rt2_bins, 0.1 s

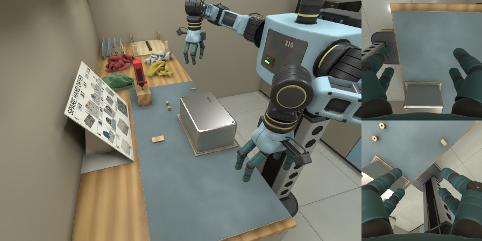R 347 -292 1093, 0 0 -100, -71 -70 0, 58, tips 18 -37 131, 19 37 131, -19 37 131, -19 -37 131. L 382 332 1042, 0 -1 -100, 100 0 0, 95, tips 18 56 132, 19 -56 131, -19 -56 131, -19 56 131. Base. Camera 656 580 1440, -20 -76 -62, -96 28 -3

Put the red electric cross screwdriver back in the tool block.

1 128 128 128 128 128 128 123 128 128 128 128 128 128 128 128 128 128 128 128 128 128 128 128 128 128 37 128 128 128 128 128 128 128 128 128 128 128 128 128 128 128
